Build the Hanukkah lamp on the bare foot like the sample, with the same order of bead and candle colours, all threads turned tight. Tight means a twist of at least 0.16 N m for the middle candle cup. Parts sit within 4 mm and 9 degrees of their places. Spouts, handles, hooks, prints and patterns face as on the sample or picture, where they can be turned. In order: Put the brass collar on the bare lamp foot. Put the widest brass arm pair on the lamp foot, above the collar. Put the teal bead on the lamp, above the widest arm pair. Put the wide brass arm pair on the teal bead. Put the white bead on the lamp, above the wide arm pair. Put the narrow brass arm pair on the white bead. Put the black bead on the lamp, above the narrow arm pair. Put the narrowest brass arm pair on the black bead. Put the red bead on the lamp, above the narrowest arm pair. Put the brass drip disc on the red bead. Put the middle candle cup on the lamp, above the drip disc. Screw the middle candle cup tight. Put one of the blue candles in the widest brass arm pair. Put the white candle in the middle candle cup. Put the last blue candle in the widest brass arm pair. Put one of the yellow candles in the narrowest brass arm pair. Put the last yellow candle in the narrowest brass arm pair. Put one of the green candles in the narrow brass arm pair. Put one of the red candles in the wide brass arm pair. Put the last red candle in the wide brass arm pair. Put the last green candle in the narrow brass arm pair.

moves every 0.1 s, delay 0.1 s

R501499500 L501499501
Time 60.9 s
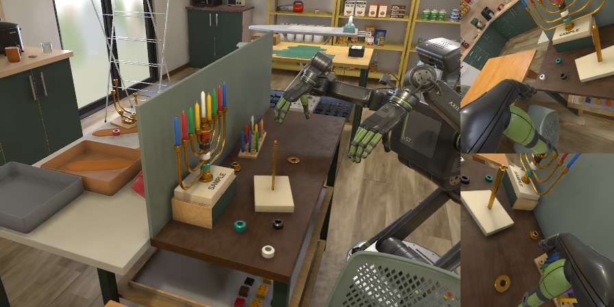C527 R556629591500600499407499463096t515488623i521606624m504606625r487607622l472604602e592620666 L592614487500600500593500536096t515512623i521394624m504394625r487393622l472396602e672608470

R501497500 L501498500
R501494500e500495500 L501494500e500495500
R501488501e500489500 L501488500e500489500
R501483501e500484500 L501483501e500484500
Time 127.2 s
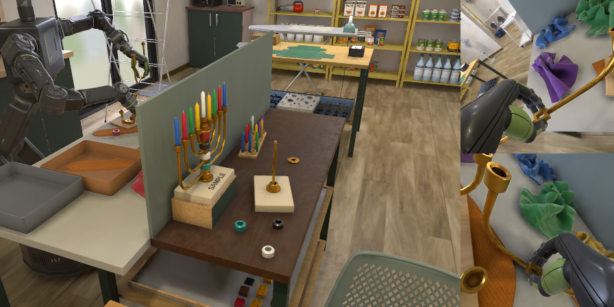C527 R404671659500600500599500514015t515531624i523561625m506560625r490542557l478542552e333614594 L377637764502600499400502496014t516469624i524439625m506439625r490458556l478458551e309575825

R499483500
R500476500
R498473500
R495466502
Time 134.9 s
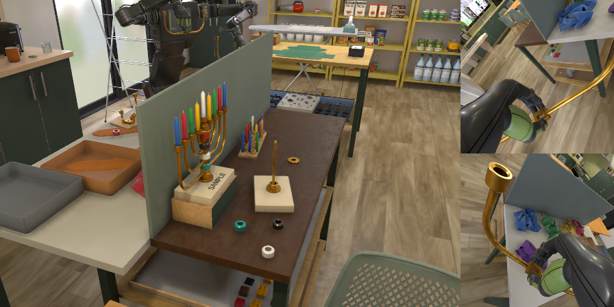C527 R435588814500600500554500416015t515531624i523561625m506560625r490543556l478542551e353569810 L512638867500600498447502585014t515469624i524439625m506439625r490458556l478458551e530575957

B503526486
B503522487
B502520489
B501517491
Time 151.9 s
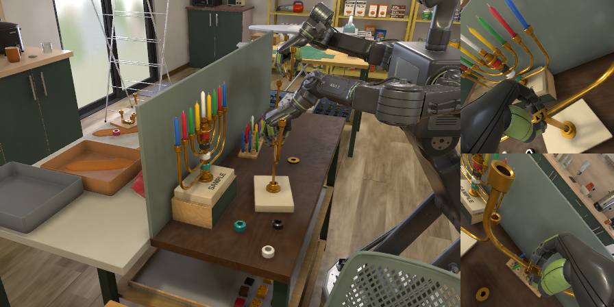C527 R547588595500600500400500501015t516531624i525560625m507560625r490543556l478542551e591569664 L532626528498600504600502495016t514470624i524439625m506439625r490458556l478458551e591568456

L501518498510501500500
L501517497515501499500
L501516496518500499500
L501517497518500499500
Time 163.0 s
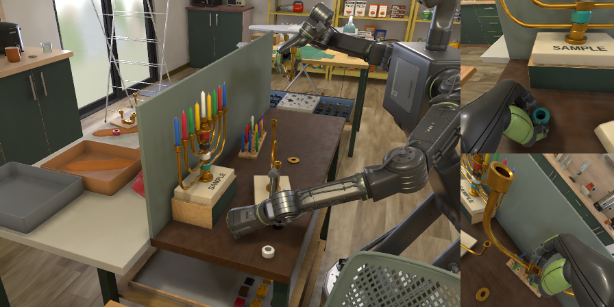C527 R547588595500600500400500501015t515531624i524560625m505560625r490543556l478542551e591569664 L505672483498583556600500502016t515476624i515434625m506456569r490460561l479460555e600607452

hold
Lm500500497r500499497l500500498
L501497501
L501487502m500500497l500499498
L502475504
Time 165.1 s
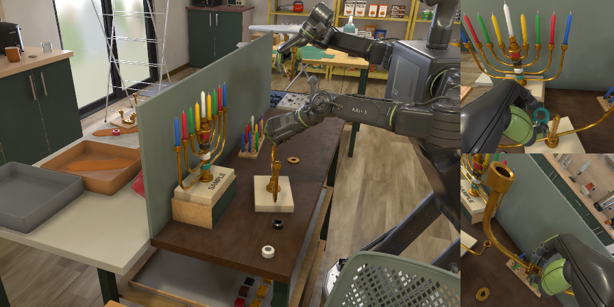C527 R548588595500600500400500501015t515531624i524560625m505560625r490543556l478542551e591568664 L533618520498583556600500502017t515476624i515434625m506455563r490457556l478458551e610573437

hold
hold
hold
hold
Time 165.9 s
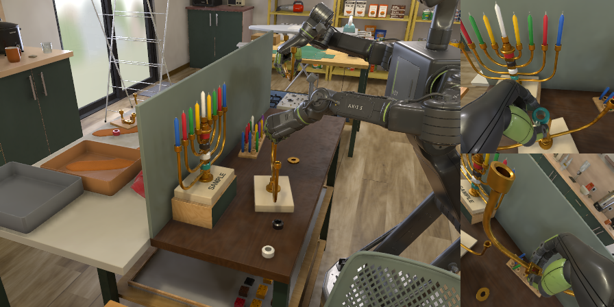C527 R547588595500600500400500501015t515531624i524560625m505560625r490543556l478542551e591569664 L532619525500583556600499502017t516476624i515434625m506455563r490457556l478458551e606571441

L501509505e495504503
L502509501500500500500
L502510500
L501511500
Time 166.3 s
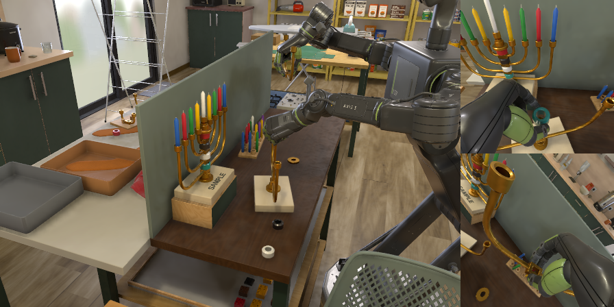C527 R547587595500600500400500501015t515531624i524560625m505560625r490543556l478542551e591569664 L532622527500583556600499502017t516476624i515434625m506455563r490457556l478458551e604572441

L501517500
L501524500
L501532501
L501538500t500483496
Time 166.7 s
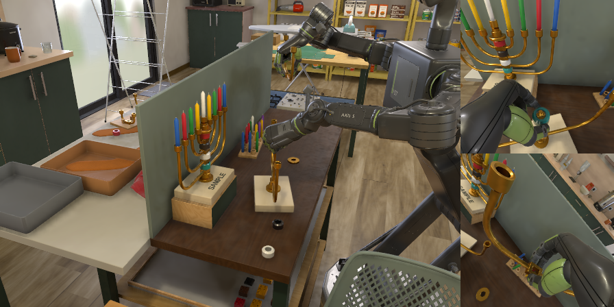C527 R547588595500600500400500501015t515531624i524560625m505560625r490543556l478542551e591569664 L532632527500583556600499502017t516476624i515434625m506455563r490457556l478458551e603578442

L501541500
L501541501e495522506
L501533501e495517506
L502524500
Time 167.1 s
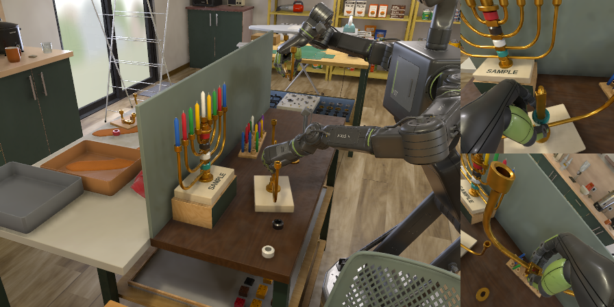C527 R547588595500600500400500501015t515531624i524560625m505560625r490543556l478542551e591569664 L532648527500583556600499502017t515476624i515434625m506455563r490457556l478458551e602586443

L501515500
Rt503533486i497483493 L501508500
L501503500
L501501500
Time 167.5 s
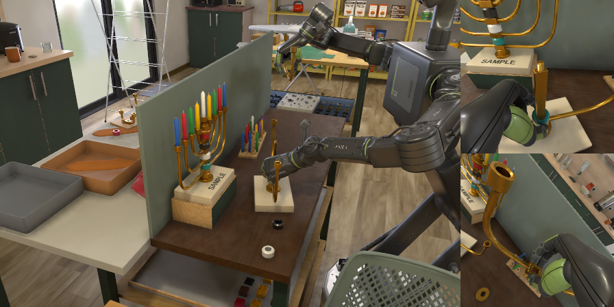C527 R547588595500600500400500501015t515531624i524560625m505560625r490543556l478542551e591569664 L532656527500583556600499502017t515476624i515434625m506455563r490457556l478458551e602590444

hold
hold
Lt501491498i501508498
Lt499500500i500501500
Lt500502500i500498500
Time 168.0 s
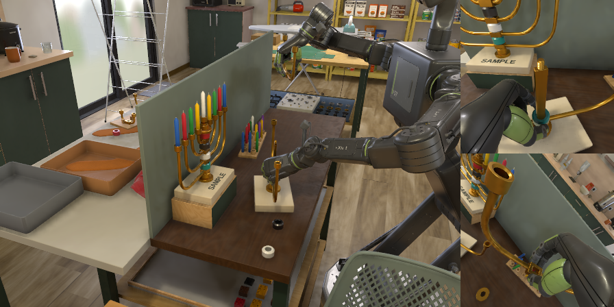C527 R547588595500600500400500501015t514531624i525560625m505560625r490543556l478542551e591569664 L532656527500583556600499502017t515477624i515434625m506455563r490457556l478458551e602591444

Lt500504500i500496500
Lt500510500i500488500m500501503r500501502l500501501
Lt500512500i500485500m500501507r500500504l501502505
Lt500507500i500489500m500502507r500501504l500501503
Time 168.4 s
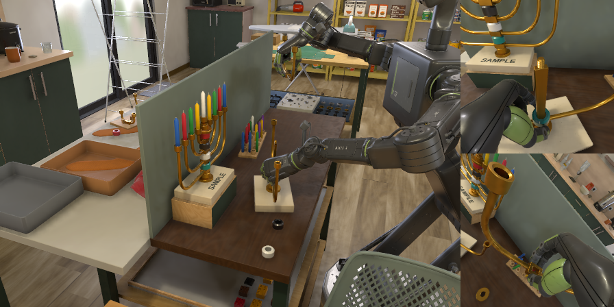C527 R547588595500600500400500501015t514531624i525560625m505560625r490543556l478542551e591569664 L532656527500583556600499502029t515484624i515425626m506456565r490458557l478459552e602591444

Rt505533486i496483493 Li500496500m500500506r501503504l501501505
Lm500500505r500502504l501501504
Lr500502503
R500500496 L501492499r500500502
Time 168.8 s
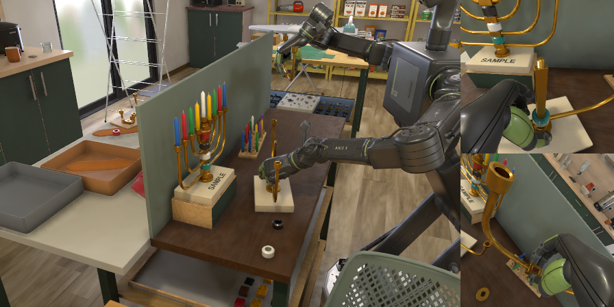C527 R547588595500600500400500501015t515531624i524560625m505560625r490543556l478542551e591569664 L532656527500583556600499502037t515489624i515418626m506457573r490460563l479460558e602591444

R498503489 L501481498r500500502l500500501
R496508480 L500468494499500500500
R494512472501501500500 L498456489497500500500
R492516465 L491452482496500500500r500499501
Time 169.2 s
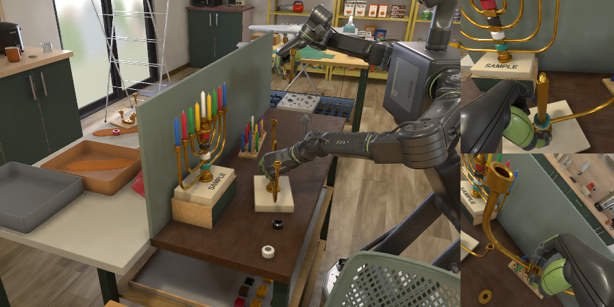C527 R546590591500600500400500501015t515531624i524560625m505560625r490543556l478542551e588569660 L532649526500583556600499502037t515489624i515418626m506457574r490460565l478461559e603586443

R490519459501501501500 L483457475495500500500e503467498
R489521456 L475469468496500500500
R489522455500501501500 L469479464496500500500
R489522455500501501500 L469488459496500500500
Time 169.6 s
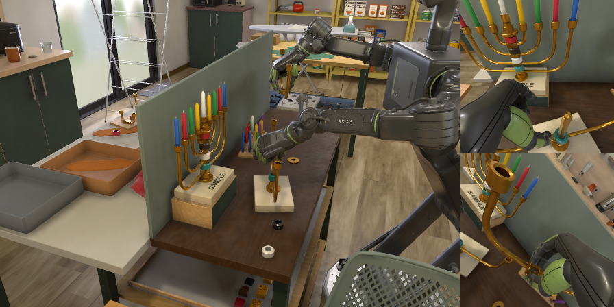C527 R541598574500600501400500503015t515531624i524560625m505560625r490543556l478542551e579571646 L525632515499586550600499503037t515489624i515418626m506457574r490460566l478460559e605574441

R489522455500501501500 L473492456497500500500
R490521456 L482494452497500500500
R490520457500501501500 L491494449496501501500
R492517461 L501495448496500501500e514502490
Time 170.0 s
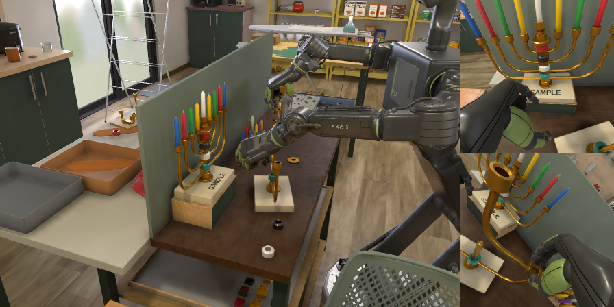C527 R536609554500600502400500504015t515531624i524560625m505560625r490543556l478542551e573574627 L512628496500589546600499503037t515489624i515418626m506457574r490459566l478460559e605574441

R494514467500501501500 L510495448496500501500e517500488
R496510475 L517498450496500500500
R498506482 L521504452496500500500
R499502489 L520515458497500500500
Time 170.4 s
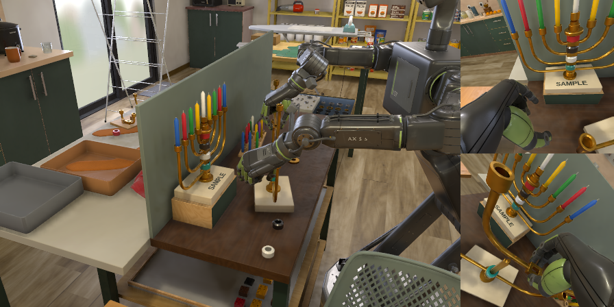C527 R532616537499600503400499505015t515531624i524560625m505560625r490543556l478542551e571577610 L516628470499591541600500503037t515489624i515418626m506457574r490459566l478460559e616576433

L516530465498500500500
L512542475498500500500
L507549486
L504552495e491516505
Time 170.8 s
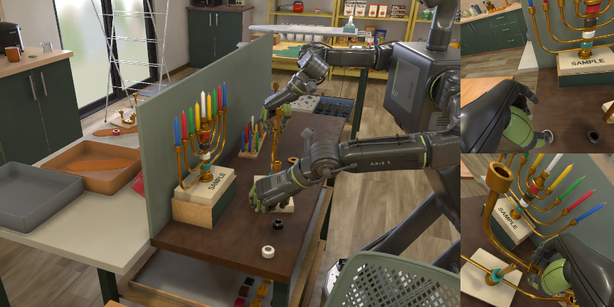C527 R532617535499600502400499506015t515531624i524560625m505560625r490543556l478541551e571577609 L522639456499592538600500503037t515489624i515418626m506457574r490459566l478460559e621581431

L502553499
L501547501
L502537502
L502521501
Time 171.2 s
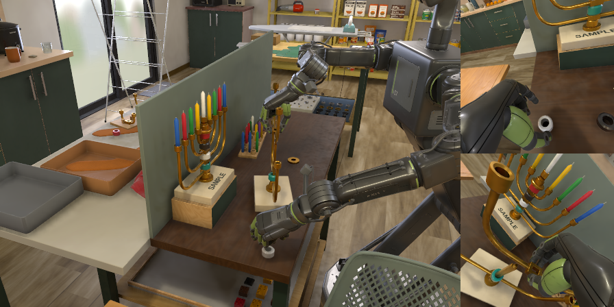C527 R531617535499600502400499505015t515531624i524560625m505560625r490543556l478542551e571577609 L522664455499593538600500503037t515489624i515418626m506457574r490459566l478460559e616591434

L502507501
hold
hold
hold
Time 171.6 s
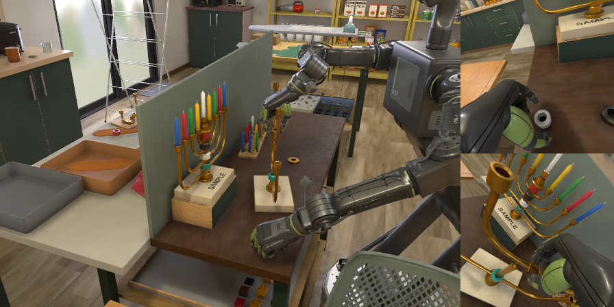C527 R532617535499600502400499505015t515531624i524560625m505560625r490543556l478542551e571577609 L523668454499593538600500503037t515489624i515418626m506457574r490459566l478460559e616592435

hold
hold
L500497502
Ri496482492
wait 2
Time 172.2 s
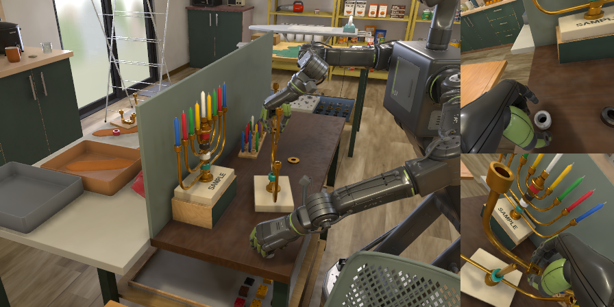C527 R532617535499600502400499505015t515531624i522560625m505560625r490543556l478542551e571577609 L522668455499593538600500503037t515489624i515418626m506457574r490459566l478460559e616592435

R501499490500498499500t504529489i499484494m501488495
R500500481500496498500t503526491i500485495m501489496
R501503481t502523491i499486495m500490496e502496480
R501507488500498500500t502522492i498487495m499491496e502495488
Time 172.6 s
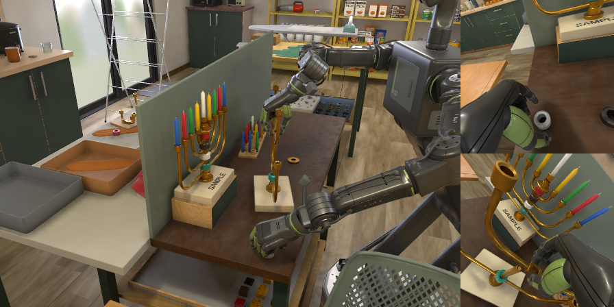C527 R531617530501600502400501502015t515531624i523561625m507561626r490543556l478542551e572576604 L522668455499593538600500503037t515489624i515418626m506457574r490459566l478460559e616592435

R501508495t502520493i498488495e501501494 Le497500501
R501508500 L502498502
R501508502t502519494i499489496m500492497
R501512502
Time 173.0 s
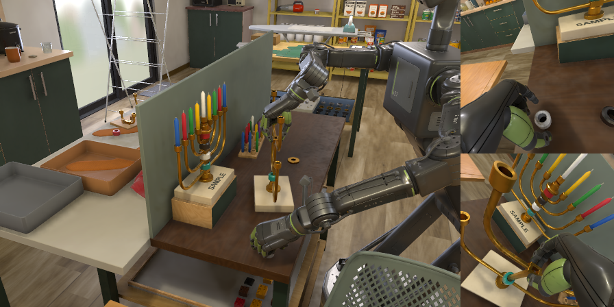C527 R531621527501600502400501501015t515530624i523561625m507561626r490543556l478542551e572577603 L522667455499593538600500503037t515489624i515418626m506457574r490459566l478460559e616592435

R501513501t501519494
R501515501499500500500m499492497
R501516502493500500500t502518494
R501514504488500500500
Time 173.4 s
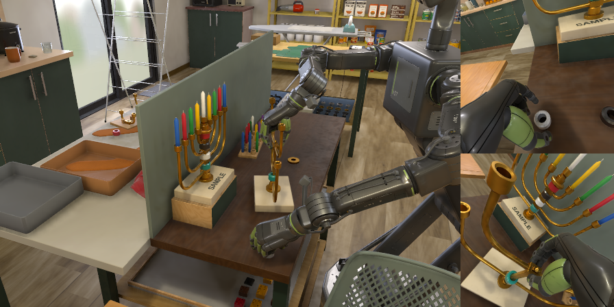C527 R531627528501600502400501501016t515530624i524560625m507561626r490543556l478542551e572580603 L522668455499593538600500503037t515489624i515418626m506457574r490459566l478460559e616592435

R501513504484500500500
R501513504482500500500
R502513504482500500500
R502515503483500500500
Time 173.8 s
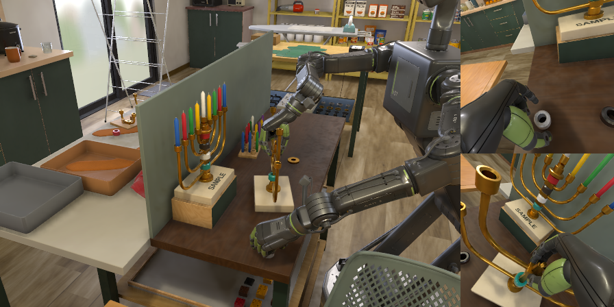C527 R531634528500597477400501501015t516530624i524560625m507560626r490543556l478542551e572590617 L522668455499593538600500503037t515489624i515418626m506457574r490459566l478460559e616592435

R502522502488500500500
R502528502494500500500
R502528501
R501523500
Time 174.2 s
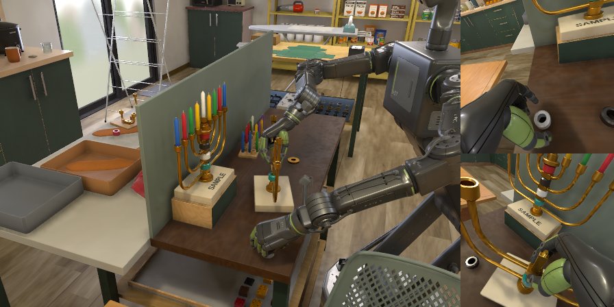C527 R531643528500593463400501501015t516530624i524560625m507560626r490543556l478542551e574598621 L522668455499593538600500503037t515489624i515418626m506457574r490459566l478460559e616592435

R502516500502500500500
R502509500503500500500
R501505500
hold
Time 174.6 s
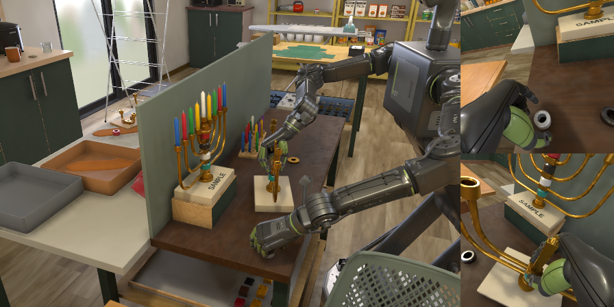C527 R531649528500594465400501501015t515530624i524560625m507560626r490543556l478542551e574600620 L522668455499593538600500503037t515489624i515418626m506457574r490459566l478460559e616592435

R502501501
hold
R501499501500500500500
hold
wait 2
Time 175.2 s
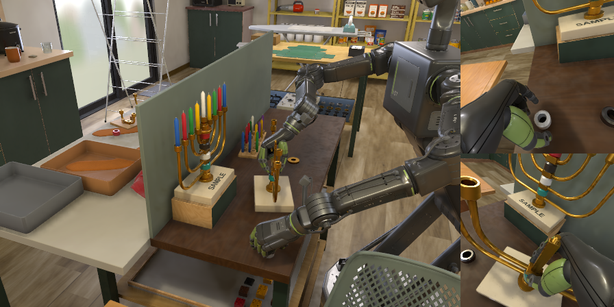C527 R531649528500594466400501501016t515530624i524560625m507560626r490543556l478542551e574600620 L522668455499593538600500503037t515489624i515418626m506457574r490459566l478460559e616592435

R501498501
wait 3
Ri498491497m499494498 L501499501t500499500i500501500
R501499501t501509498i499496499m500497499 L502503501t500488500i500512500
Rt500499500i501500500m501500500 L503507501
Rt500497500i501502500m500502500 L502508502t500489500i500512500
Rt500496500i500504500m500504500 L501507502t500490500
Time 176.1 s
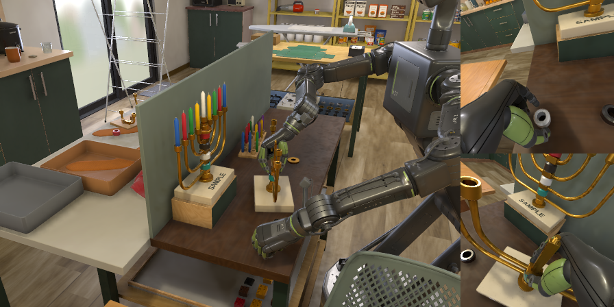C527 R531649528500594466400500501017t515529624i524561625m507561626r490543556l478541551e574600620 L523670454499593538600500503023t515480624i515427626m506457574r490459566l478460559e616593435

Rt500494500i500508500m499510500r500499502l501499502 L501504501t500492500i500506500
Rt500496500m500508499r500499504l500499503 Lt500499499i500505498
Rt500498500i500504500r500497505l501497504 Lt500494498i501512497m500500498r500500498l501500498
Rm500501500r500499506l501499505 Lt501487496i503518495m500500497r500500497
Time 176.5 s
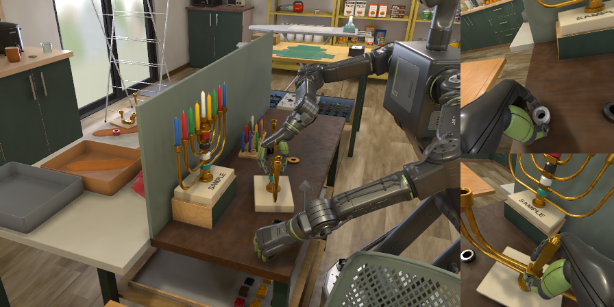C527 R531649528500594466400500501032t515523624i524569625m507570625r490541559l478540553e574600620 L523672455499593538600500503017t515476625i515432625m506457574r490459566l478460559e615594436

Lt501484496m500500497r500500497l501500497
Rt500501500r500501503l500500503 Lt501483495i502517495m500500497r500500497
Rr500500502 Lm500500497r500500497l500500498
Rr500500502l500500502 Lt501483496m500500497r500500497l500500498
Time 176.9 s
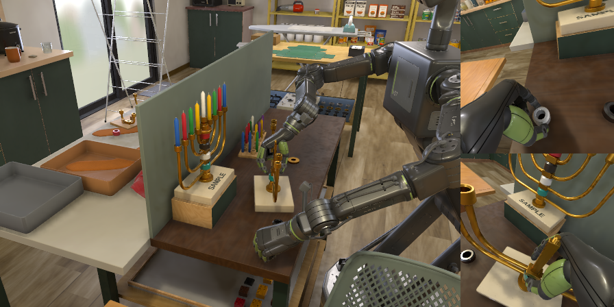C527 R531649528500594466400501501032t515523624i524570625m507571626r490541564l479539558e574600620 L523672455499593538600500503016t515476624i516433625m507456570r490460562l479460556e615594436

Lm500500497r500500497l500499498
hold
Lm500500497r500499497l500499498
hold
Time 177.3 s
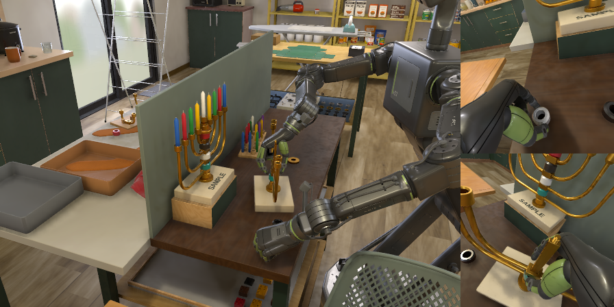C527 R531649528500594466400501501032t515524624i524570625m507571626r490541566l478539559e574600620 L523672455499593538600500503016t515476624i515433625m507456567r490460559l479460554e615594436

hold
Lm500499498r499499499l500499499
R501498501t500497500i500503500m500502500 L501498502
R501490502 L501489503
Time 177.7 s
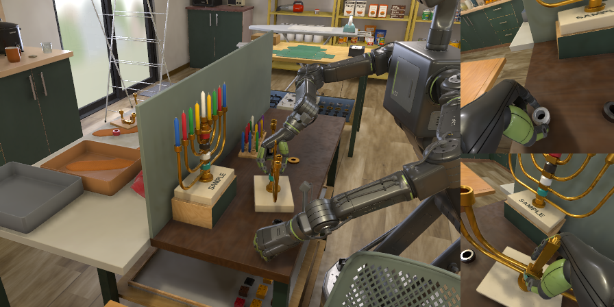C527 R531649528500594466400501501033t515523624i524570625m507571626r490541566l478539559e574600620 L523672455499593538600500503016t515476624i515433625m507456563r490458557l478458552e615594436

R501480504 L500476504500501500500r500498499l500500499
R501465506 L497461509500503500500
R502454508 L496452516500504500500
R501448513 L495448521500505500500e497478499
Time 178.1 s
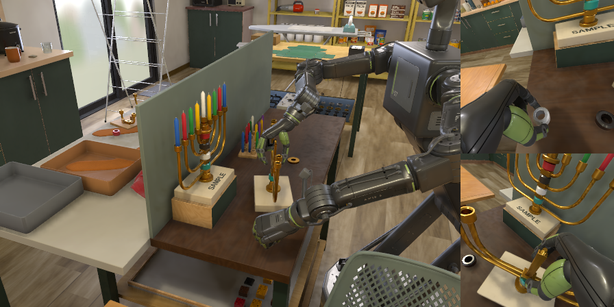C527 R531636530500594466400500501037t515521624i524573625m507573626r490541566l478539559e573592623 L522658458500593538600500499017t515476624i515433625m507455563r490457556l478458551e617587434

R499448519501501499500 L494449522500506500500e495479501
R497455528502503499500 L494450523500506500500e494481502
R496463538502504499500 L495450525500506500500
R495474546503505499500 L496450527500506500500
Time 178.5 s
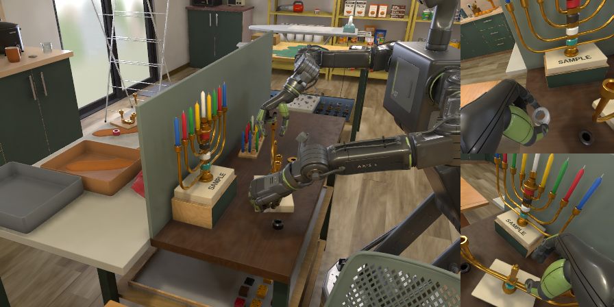C527 R530619539500595467400501504037t515521624i524573625m507573626r490541566l478539559e573584628 L519639466503593538600500492017t515476624i515433625m507455563r490457556l478458551e615581434

R494485551503506499500 L497451529500506500500
R494496554504506499500 L502454531500506500500
R494503554504507499500 L506456533500507500500
R495506553504507499500 L512468539500506500500e495487504
